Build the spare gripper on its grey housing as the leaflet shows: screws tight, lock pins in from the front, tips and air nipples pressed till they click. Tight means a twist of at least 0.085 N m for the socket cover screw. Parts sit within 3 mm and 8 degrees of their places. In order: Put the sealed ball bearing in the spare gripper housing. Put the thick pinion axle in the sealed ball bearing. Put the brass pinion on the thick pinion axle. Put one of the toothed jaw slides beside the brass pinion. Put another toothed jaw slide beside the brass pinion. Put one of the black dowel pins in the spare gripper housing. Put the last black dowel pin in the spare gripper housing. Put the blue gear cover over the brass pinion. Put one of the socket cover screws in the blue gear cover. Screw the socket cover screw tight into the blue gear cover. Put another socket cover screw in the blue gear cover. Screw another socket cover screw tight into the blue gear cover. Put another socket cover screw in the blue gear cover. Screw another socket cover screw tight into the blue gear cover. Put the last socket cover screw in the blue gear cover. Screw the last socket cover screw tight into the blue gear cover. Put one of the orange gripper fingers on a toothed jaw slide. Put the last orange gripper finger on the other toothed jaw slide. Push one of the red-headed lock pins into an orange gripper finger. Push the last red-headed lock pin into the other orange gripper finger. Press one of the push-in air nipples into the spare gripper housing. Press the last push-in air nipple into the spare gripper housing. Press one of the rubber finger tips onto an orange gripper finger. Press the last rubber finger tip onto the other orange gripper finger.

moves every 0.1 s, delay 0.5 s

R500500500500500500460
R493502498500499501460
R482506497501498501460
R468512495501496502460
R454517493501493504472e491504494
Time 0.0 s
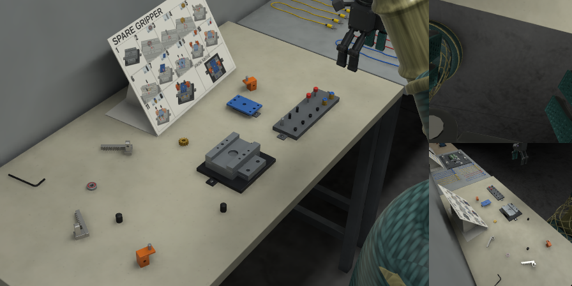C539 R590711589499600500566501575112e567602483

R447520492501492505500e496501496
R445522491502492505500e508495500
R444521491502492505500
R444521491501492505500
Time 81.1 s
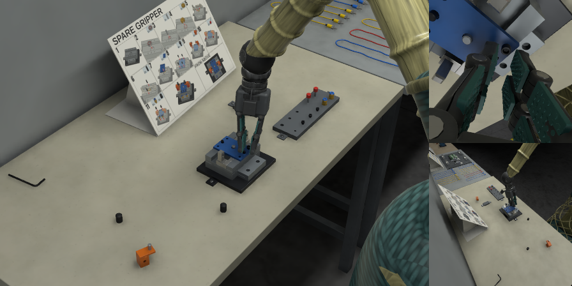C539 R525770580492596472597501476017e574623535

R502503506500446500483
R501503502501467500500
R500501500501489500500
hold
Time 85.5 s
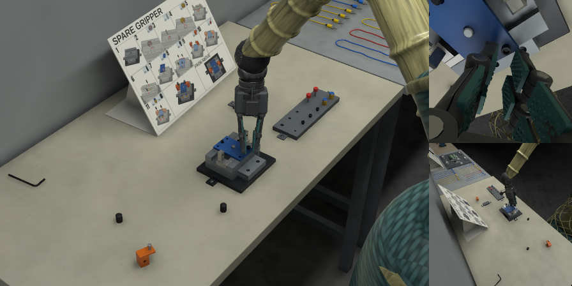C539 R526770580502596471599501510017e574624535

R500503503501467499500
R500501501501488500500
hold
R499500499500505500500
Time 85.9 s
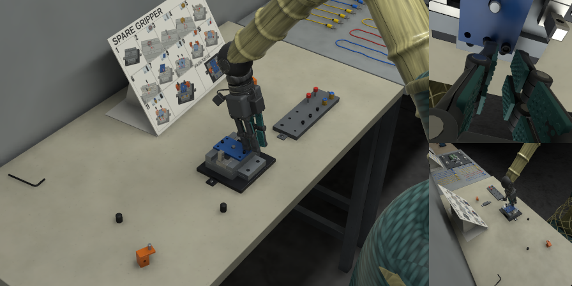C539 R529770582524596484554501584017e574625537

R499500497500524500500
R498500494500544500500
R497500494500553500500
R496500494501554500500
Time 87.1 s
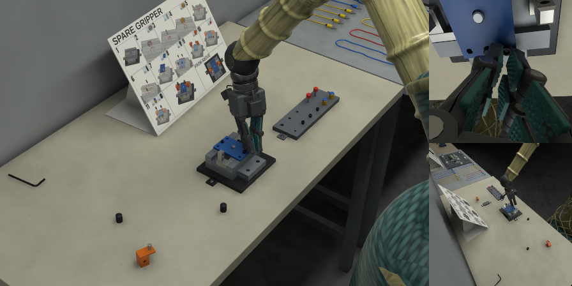C539 R528770580512596473590501544008e573625536

R496500506500555499500
R497500507499555499500
R499500507499555499500
R500500506500550499500
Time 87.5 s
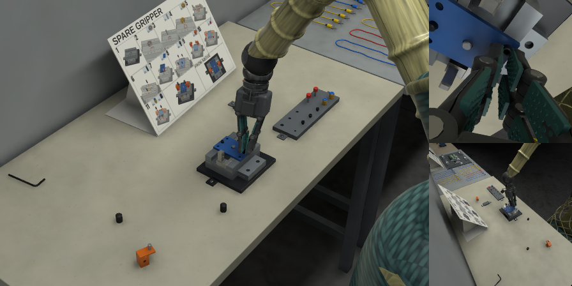C539 R524770580489595473593501464008e572622532

R501500504500531499500
R501499501500511499500
hold
hold
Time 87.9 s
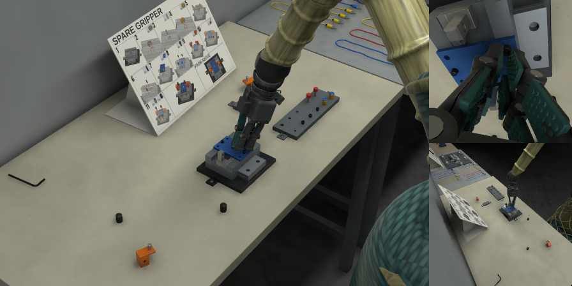C539 R522770583470595492526500403008e569619524

R501499500500500500510
R500499500500500499509
hold
hold
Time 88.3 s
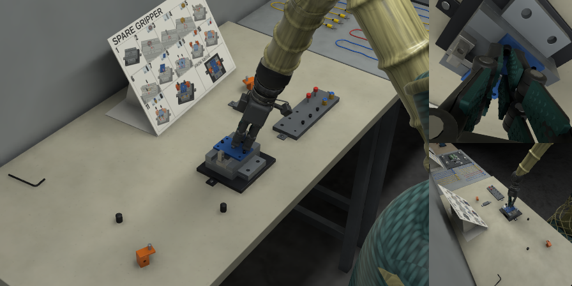C539 R522771585470595506478500402008e562618515

R500500498500487500500
R500500495500465500500
R501500494499451500500
R502500494499446500500
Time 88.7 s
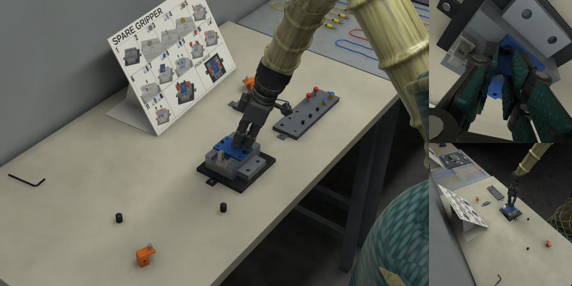C539 R522770585470595507478500402016e561618515

R502500493500445500500
R504499494500445500500
R505499496499446500500
R506500497499446500500
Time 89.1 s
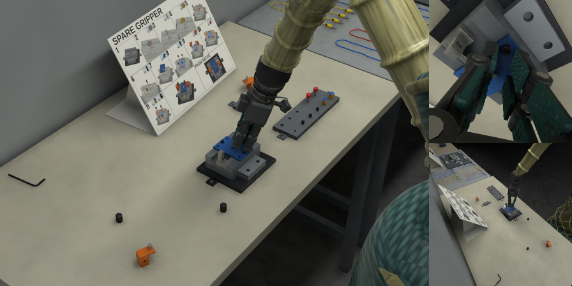C539 R522770584470596500503500400017e565618519

R507501497500445500500
R507501499500446500500
R505501500500458500483
R502501500500481499500
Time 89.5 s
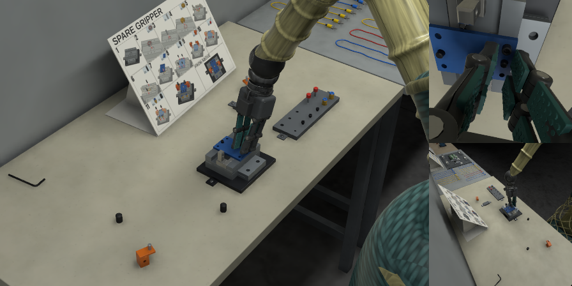C539 R523770581478596480569501427017e573621530

R500501500500496499500
hold
R498501499500513500500
R496501499500535500500
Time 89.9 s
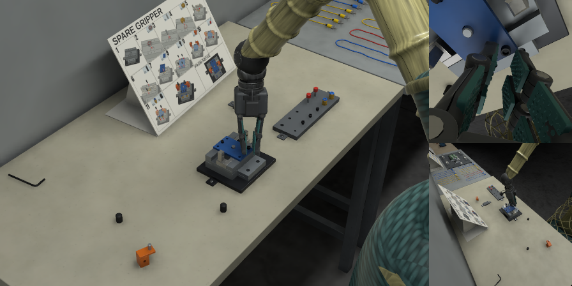C539 R526770580503596471599501513017e574625536

R494501500500551500500
R493501501500555500500
R493501502500556499500e492491483
R494501504500556499500e488491480
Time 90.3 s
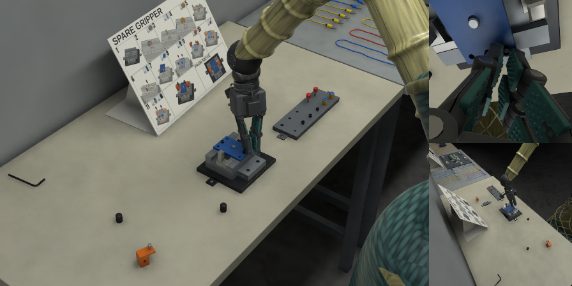C539 R527771580509596472595500530008e574625537

R495501505499556499500
R496501506499555499500
R497501507499556499500
R499501507500556499500
